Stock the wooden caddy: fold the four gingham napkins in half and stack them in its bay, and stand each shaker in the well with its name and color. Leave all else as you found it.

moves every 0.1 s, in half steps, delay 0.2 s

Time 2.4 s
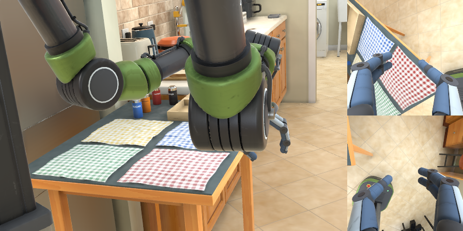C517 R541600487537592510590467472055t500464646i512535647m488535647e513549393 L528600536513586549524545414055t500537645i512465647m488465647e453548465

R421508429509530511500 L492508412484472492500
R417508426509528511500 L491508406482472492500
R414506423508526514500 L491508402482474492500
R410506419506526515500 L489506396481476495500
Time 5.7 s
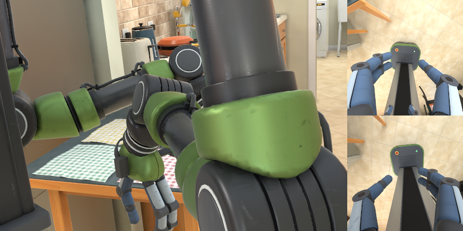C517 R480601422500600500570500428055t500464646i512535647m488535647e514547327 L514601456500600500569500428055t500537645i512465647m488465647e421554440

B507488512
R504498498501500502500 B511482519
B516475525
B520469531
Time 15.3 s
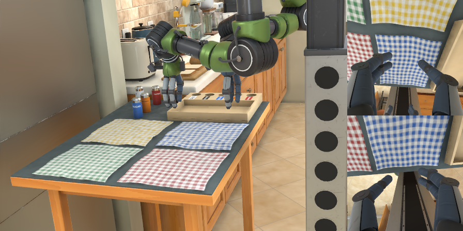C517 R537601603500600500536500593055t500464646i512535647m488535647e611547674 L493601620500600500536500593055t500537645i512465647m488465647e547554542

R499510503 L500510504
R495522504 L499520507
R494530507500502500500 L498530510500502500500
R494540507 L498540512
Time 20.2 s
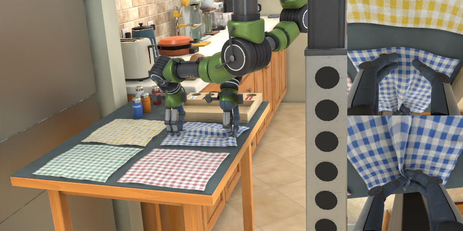C517 R536629605500600500540500592000t500497641i512507644m488508643e609548670 L492629624500600500539500592029t500524646i512477647m488478647e543555546

Li500500501
hold
hold
Lm500498501
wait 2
L501502497t500505499i500494499m500491500
L501496497t500515499i500484499m500482500
R500496500 L501492497t500516499i500482499m500479499
R502492499 L499488498i500487500m500481499
R502488499 L502488499t500503500i500497500m500496500
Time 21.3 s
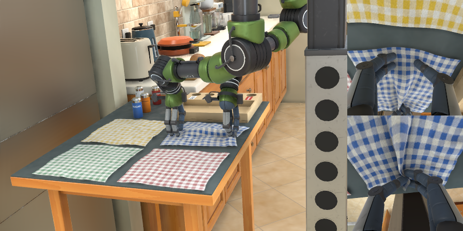C517 R536629605500600500540500592000t500497641i512507644m488508643e609548670 L492628624500600500539500592051t500534645i512466646m488465647e543555546

R502486499 L502492499i500502500m500504500
R502484499
R502482499 Li500502500m500505500
R501482497
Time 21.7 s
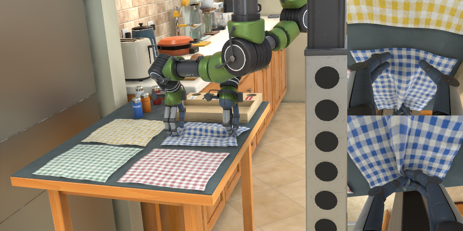C517 R536627605500600500540500592000t500497641i512506644m488508643e610548671 L492627624500600500539500592058t500538645i512463646m488462646e543555546

R501486497
R499490498
hold
R500496500
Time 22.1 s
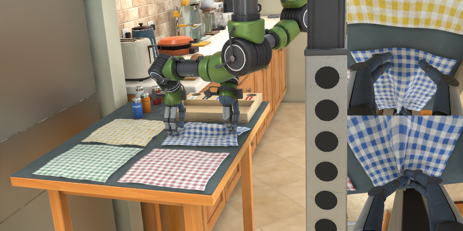C517 R536624605500600500540500592000t500497641i512506644m488508643e610548671 L492627624500600500539500592056t500537645i512464646m488464647e543555546

R502498499
hold
hold
L505500496
L508502494
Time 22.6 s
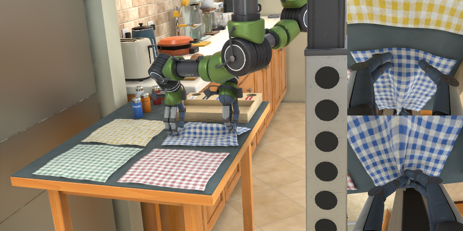C517 R536624605500600500540500592000t500497641i512506644m488508643e610548671 L492627624500600500539500592056t500537645i512464646m488464647e543555546

L510506494
L510508494
L507510495
L505510496
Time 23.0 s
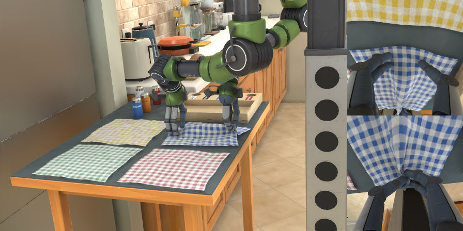C517 R536624605500600500540500592000t500497641i512506644m488508643e610548671 L493628623500600500539500592056t500537645i512464646m488464647e544555545

hold
hold
L502502499
hold
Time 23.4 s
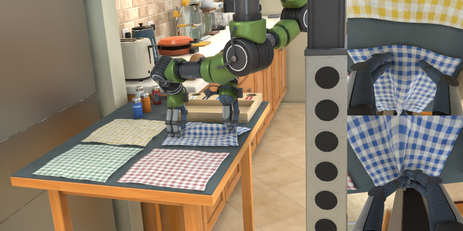C517 R536624605500600500540500592000t500497641i512506644m488508643e610548671 L494629623500600500539500592056t500537645i512464646m488464646e544555545

hold
Lt500495500i500505500m500505500
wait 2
Lt500495500i500505500m500505500
Li500505500
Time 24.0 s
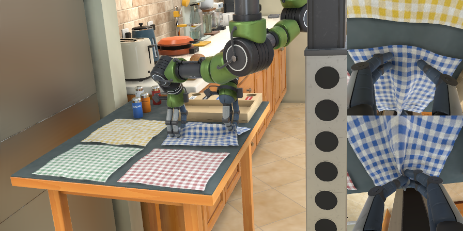C517 R536624605500600500540500592000t500497641i512506644m488508643e610548671 L494629622500600500539500592050t500533645i512467646m488466646e544555545

Lt500496500m500505500
Lt500496500i500505500
Lt500496500i500505500m500505500
Lt500496500i500505500m500505500
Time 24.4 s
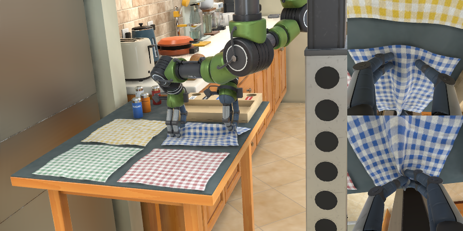C517 R536624605500600500540500592000t500497641i512506644m488508643e610548671 L494629622500600500539500592044t500530645i512469647m488467647e544555545

Lt500496500i500505500m500499500
Lt500496500m500499500
Lt500496500i500506500
Lt500496500i500501500
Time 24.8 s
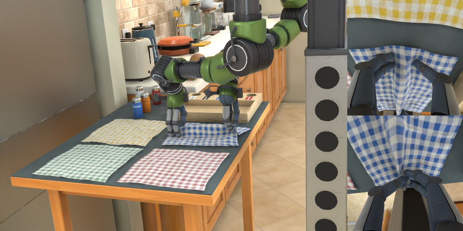C517 R536624605500600500540500592000t500497641i512506644m488508643e610548671 L494629622500600500539500592038t500524645i512470647m488469647e544555545

Lt500496500
Lt500496500
Lt500496500
Lt500496500i500501500
Lt500496500
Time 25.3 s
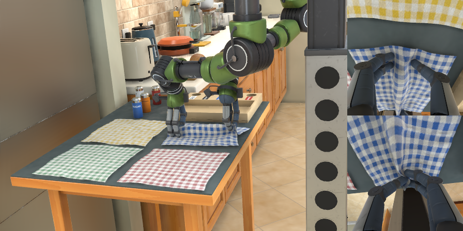C517 R536624605500600500540500592000t500497641i512506644m488508643e610548671 L494629623500600500539500592034t500519645i512469647m488468647e544555545

Lt500496500
Lt500496500
Lt500496500i500501500
Lt500496500
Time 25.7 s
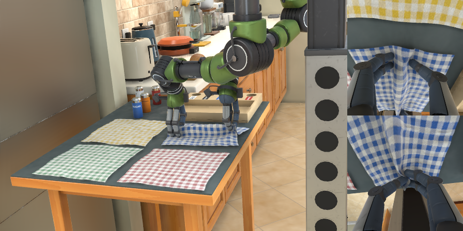C517 R536624605500600500540500592000t500497641i512506644m488508643e610548671 L494629623500600500539500592029t500515645i512469647m488468647e544555545

Lt500496500
Lt500495500
Lt500495500
Lt500495500i500501500
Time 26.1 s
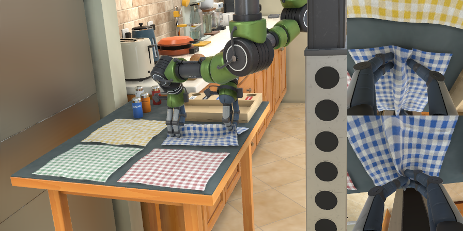C517 R536624605500600500540500592000t500497641i512506644m488508643e610548671 L494629623500600500539500592025t500511645i512469647m488468647e544555545

Lt500495500
Lt500495500i500501500
Lt500494500
Lt500493496i500506499m500506499
Lt500481488i500517495m500517496
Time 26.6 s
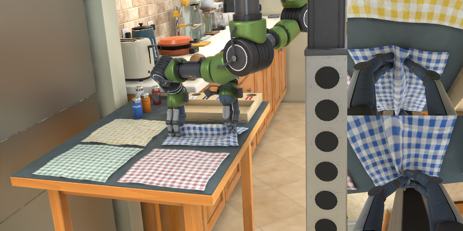C517 R536624605500600500540500592000t500497641i512506644m488508643e610548671 L494628623500600501539499592020t500506646i512469647m488468647e544555545

Lt500472479i500527491m500527492
Lt500475481i500526491m500525492
Lt500483488i500519493
Lt500484489m500517494
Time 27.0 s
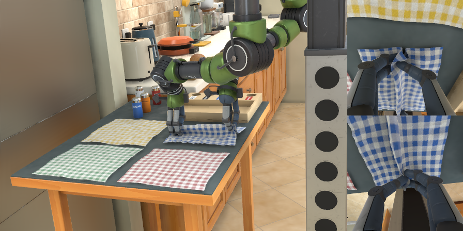C517 R536624605500600500540500592000t500497641i512506644m488508643e610548671 L494629623500600500539500592000t500490637i512481644m488481644e544555545

hold
Lt500484489i500520493
Lt500483488m500518493
Li500521493
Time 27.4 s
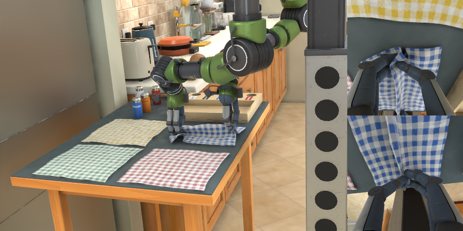C517 R536624605500600500540500592000t500497641i512506644m488508643e610548671 L494629623500600500539500592000t500489638i512480645m488482645e544555545

Li500521492m500519493
Li500522492
hold
hold
Lm500519492
Li500522491
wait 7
R501498497 L502496499
R501496497 L503492501
R501494497 L502486504
R501490497500498500500 L502478506500498500500
R501486497 L503470507
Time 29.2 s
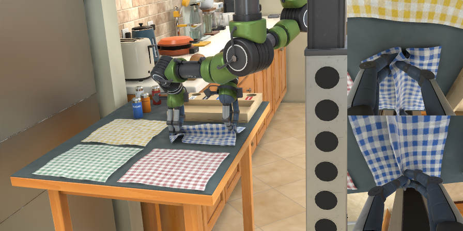C517 R536624605500600500540500592000t500497641i512506644m488508643e610548671 L494628623500600500539500592000t500489638i512481645m488482645e544555545

R498480496500496500500 L504462509
R498474496 L504454509500498500500
R498468496 L503448507
R501462497500498500500 L500446506
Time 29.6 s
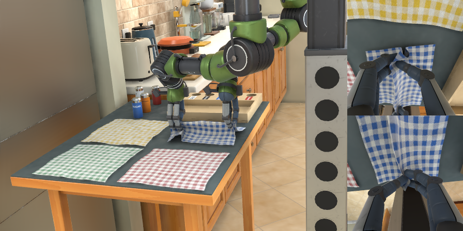C517 R535621604500600500538500592000t500497641i512506644m488508643e610548671 L494623624500600500539500592000t500489638i512481645m488482645e544555544

R500456500 L500446504500498500500
R501452502502498499500 L499446503
R500448504 L499446503500498500500
R502446504500498500500 L498448501500498500500
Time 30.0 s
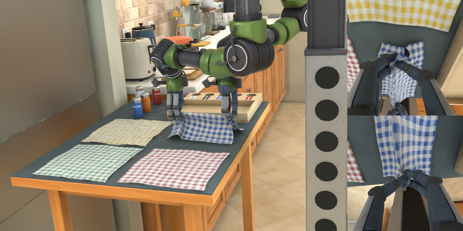C517 R535614604500600500537500593000t500497641i512506644m488508643e611547671 L494613625500600500537500593000t500489638i512481645m488482645e544555544

R500446506500498500500 L499450503
R500450506 L499454503500498500500
R501456508502498499500 L497456503
R500460511504500498500 L499460507502498499500
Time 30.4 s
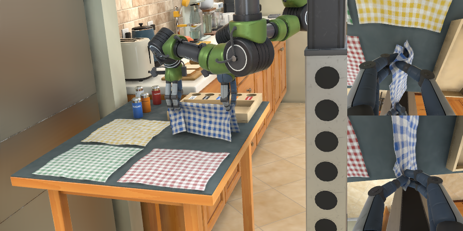C517 R535606605500600500536500593000t500497641i512506644m488508643e612547671 L494606626500600500537499593000t500489638i512481645m488482645e544555544

R501464513506500498500 L498462512504500498500
R501466517507500497500 L501466517506500498500
R500468522507500497500 L500466522507500497500
R500468526507500497500 L502468525507500497500
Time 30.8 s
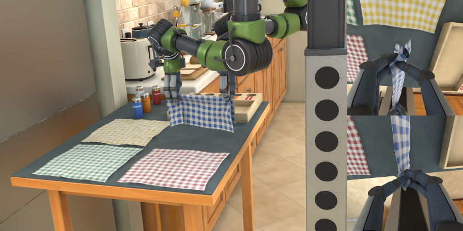C517 R535599607501600502536498593000t500497641i512506644m488508643e612547671 L493599627501600502536498593000t500489638i512481645m488482645e543555545

R502472530 L502470530506500498500
R503476529506500498500 L502474532506500498500
R505480528506500498500 L503478529
R503484523 L504484524504500498500
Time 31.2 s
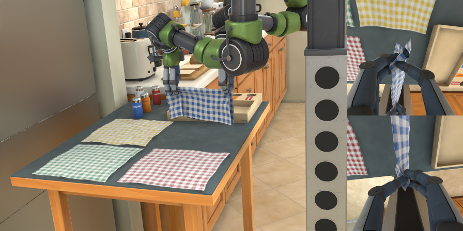C517 R535594613502600506536494593000t500497641i512506644m488508643e614547669 L493594633502600506536494593000t500489638i512481645m488482645e541555548

R501488519504500498500 L501486519
R501492513 L502492514
R501494508 L501494508502500499500
hold
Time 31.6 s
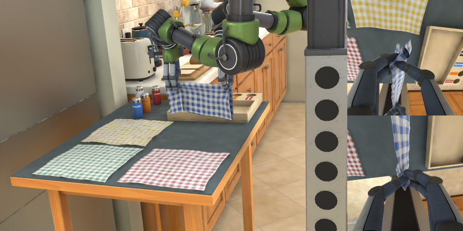C517 R535591616503600508536492593000t500497641i512506644m488508643e615547667 L494591636503600507536492593000t500489638i512481645m488482645e539555551

hold
hold
hold
hold
L502498499
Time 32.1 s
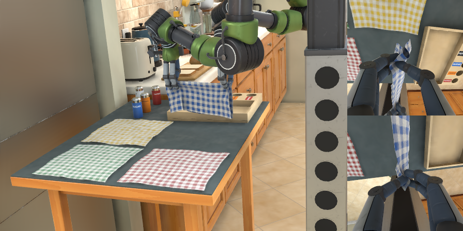C517 R535591617503600508536492593000t500497641i512506644m488508643e616547667 L494591637503600508536491593000t500489638i512481645m488482645e539555551

hold
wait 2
R503500503 L503498501
R505498507502500499500 L505498507503500501500
R507498517504500498500 L507496517504500500500
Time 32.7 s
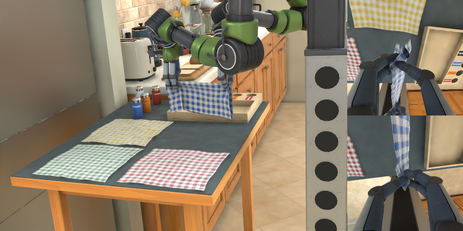C517 R535591617503600508536492593000t500497641i512506644m488508643e616547667 L494591637503600508536491593000t500489638i512481645m488482645e539555551

R508496525506500498500 L508496525
R513496536506500498500 L511494537506500498500
R515496546507500497500 L515494546507500497500
R519496557509500496500 L519494555509500496500
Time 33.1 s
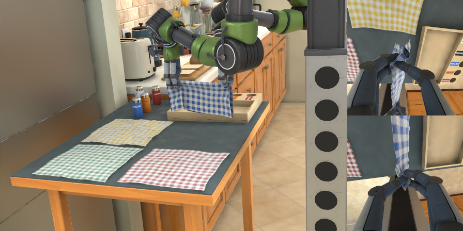C517 R536591620504599510536489593000t500497641i512506644m488508643e618546666 L495590640503599510536490593000t500489638i512481645m488482645e538554552

R520496563512500497500 L520494563511500495500
R522496569512500497500 L521494567513500495500
R522498569514500496500 L522494569514500496500
R522498569513500495500 L523496571514500496500
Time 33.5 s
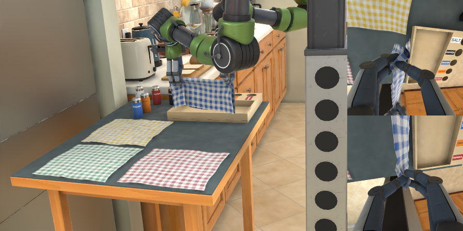C517 R539590630506599515536484592000t500497641i512506644m488508643e624544662 L498590650506599515535484592000t500489638i512481645m488482645e536554556

R522498569513500495500 L523498571514500496500
R523498571513498495500 L522498569511500495500
R523500571511500495500 L522498569511500495500
R523502571511500495500 L522500569511500495500
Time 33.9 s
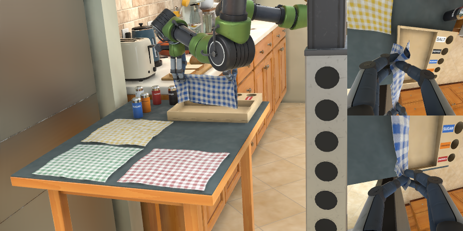C517 R542590642508597521535477591000t500497641i512506644m488508643e629542654 L501589662508597522535477591000t500489638i512481645m488482645e534553561

R523504571511500495500 L523502571511500495500
R523506571512500497500 L523502571512500497500
R525508570514500496500 L523504571512500497500
R524508568513500495500 L524504568514500496500
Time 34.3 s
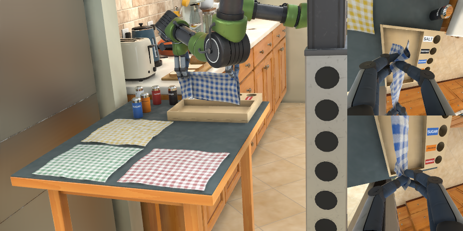C517 R546590654511596527534471589000t500497641i512506644m488508643e631540642 L505589674511596527534471589000t500489638i512481645m488482645e532552568

R525510565513500495500 L523508564513500495500
R523516560511500495500 L522514558511500495500
R522524552509500496500 L522522552509500496500
R518528542507500497500 L518526542508500499500
